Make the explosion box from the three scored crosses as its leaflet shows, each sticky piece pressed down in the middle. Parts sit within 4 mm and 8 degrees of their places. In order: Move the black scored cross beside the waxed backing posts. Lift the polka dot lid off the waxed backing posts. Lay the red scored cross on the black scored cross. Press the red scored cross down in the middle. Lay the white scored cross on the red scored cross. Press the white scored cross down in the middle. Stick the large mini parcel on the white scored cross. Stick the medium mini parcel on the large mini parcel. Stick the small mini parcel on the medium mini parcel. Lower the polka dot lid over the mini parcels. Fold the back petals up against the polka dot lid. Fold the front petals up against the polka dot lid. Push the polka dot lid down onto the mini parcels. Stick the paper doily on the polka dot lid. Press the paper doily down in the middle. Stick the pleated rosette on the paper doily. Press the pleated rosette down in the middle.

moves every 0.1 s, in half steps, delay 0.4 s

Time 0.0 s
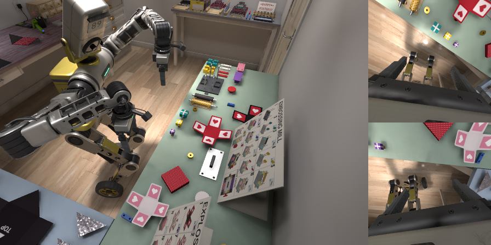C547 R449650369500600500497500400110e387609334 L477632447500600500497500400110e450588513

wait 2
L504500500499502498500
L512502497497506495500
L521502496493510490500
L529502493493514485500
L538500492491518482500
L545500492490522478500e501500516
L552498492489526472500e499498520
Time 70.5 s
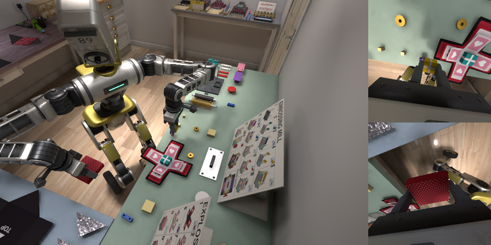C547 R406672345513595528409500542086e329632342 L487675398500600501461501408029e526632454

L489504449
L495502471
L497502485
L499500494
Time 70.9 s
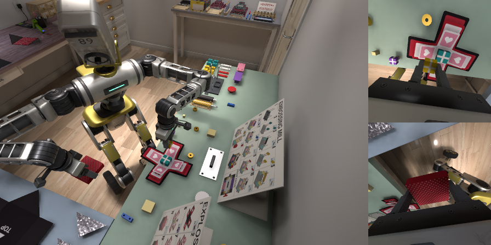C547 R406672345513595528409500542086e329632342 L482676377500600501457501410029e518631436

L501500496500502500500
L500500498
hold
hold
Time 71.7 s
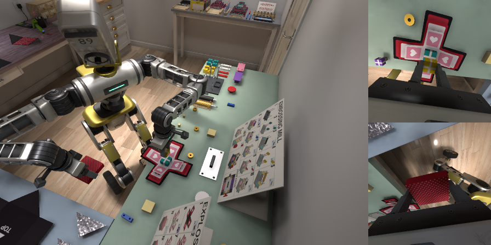C547 R406672345513595528409500542086e329632342 L480676371500600500456500410029e515631433

L500530500
L500522500
L500512500
hold
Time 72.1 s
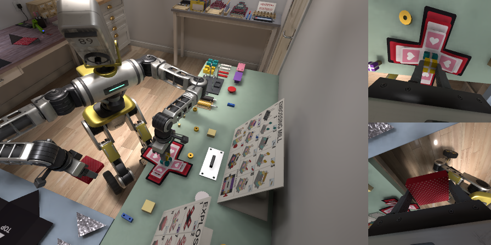C547 R406672345513595528409500542086e329632342 L480685371500600500456500410029e516636434

hold
L500508500500500500513
hold
hold
hold
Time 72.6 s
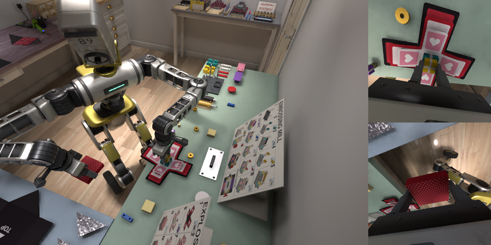C547 R406672345513595528409500542086e329632342 L480688371500600499456500410029e516637434

hold
L500498500
L500488500
L500468500
L500448502
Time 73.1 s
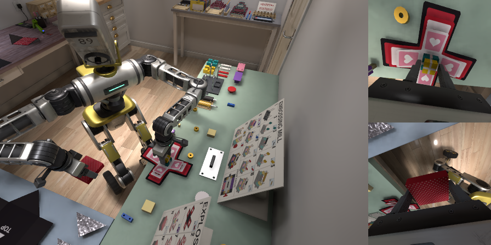C547 R406672345513595528409500542086e329632342 L480689371500600499456500410042e516638434

L499434504
L503438525
L509454559502496500500
L514474586502492502500
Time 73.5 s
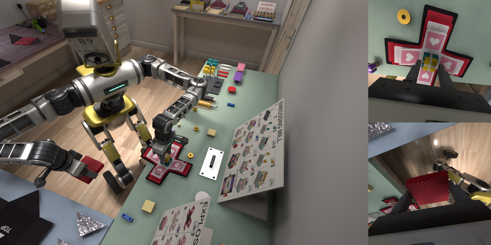C547 R406672345513595528409500542086e329632342 L480682371500600499456499410042e516635434

L516490599500492500500
L515498603500492500500
L515500603502492500500
L514510596502492500500
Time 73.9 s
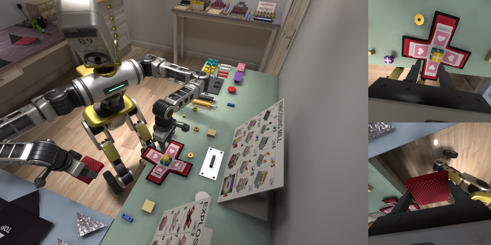C547 R406672345513595528409500542086e329632342 L482672382500600499458500409042e521630442

L512528584502494500500
L509542559502496500500
L503544527
L501536506
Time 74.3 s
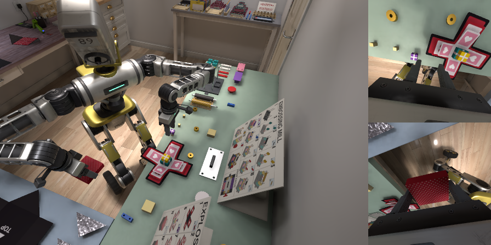C547 R406672345513595528409500542086e329632342 L485672403500600499464499407042e528631460

L500522500
L500512500
hold
hold
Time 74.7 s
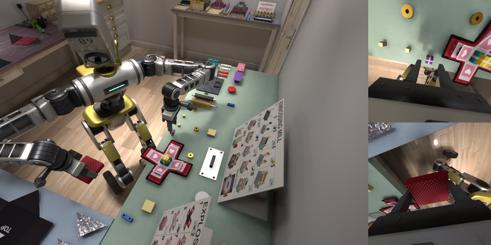C547 R406672345513595528409500542086e329632342 L487681411500600500465500406042e529636468

hold
hold
L500500500
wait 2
L500514500500500500493
L500526500
L500532502500498502500
L500528502
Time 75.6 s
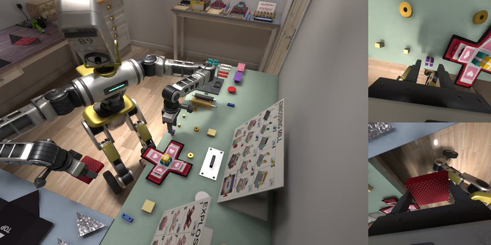C547 R406672345513595528409500542086e329632342 L487682411500600500465500406042e529637468

L500516500500500500500
hold
hold
L500500500
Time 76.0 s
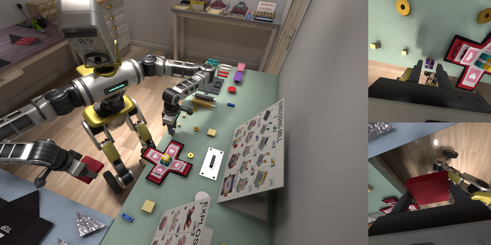C547 R406672345513595528409500542086e329632342 L487687411500600500466500406035e529640469

L500500500500500500497
hold
L500500500500500500497
hold
L500500500500500500497
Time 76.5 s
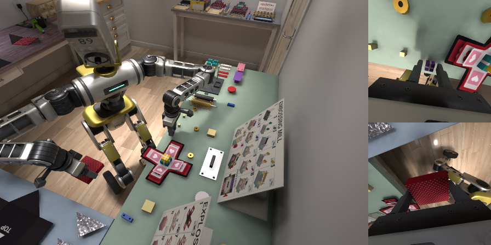C547 R406672345513595528409500542086e329632342 L486689411500600500466500406035e529640469

hold
L500500500500500500497
hold
L500500500500500500497
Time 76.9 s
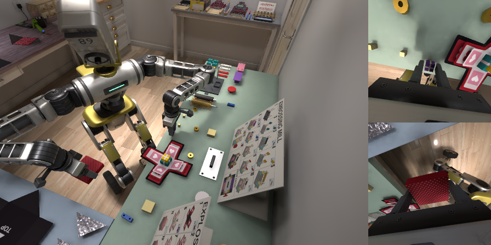C547 R406672345513595528409500542086e329632342 L486689411500600500466500406026e529640469

hold
L500500500500500500497
hold
L500500500500500500497
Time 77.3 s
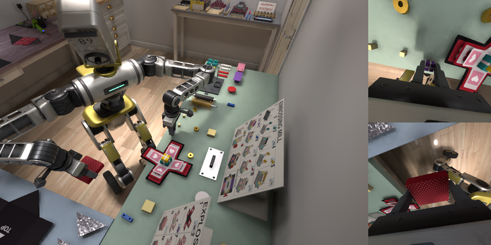C547 R406672345513595528409500542086e329632342 L486689411500600500466500406021e529640469

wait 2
L500478500
L498454498e503470496
L498436487
L495432473500502500500
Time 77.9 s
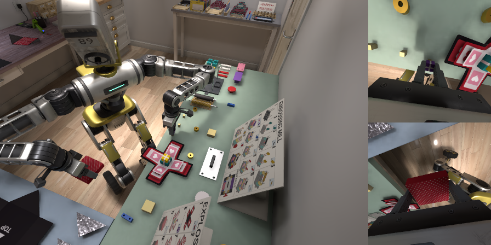C547 R406672345513595528409500542086e329632342 L486689411500600500466500406020e529640469

L493450442500504500500
L488472414500508500500
L485488399500508500500
L485494399500508500500
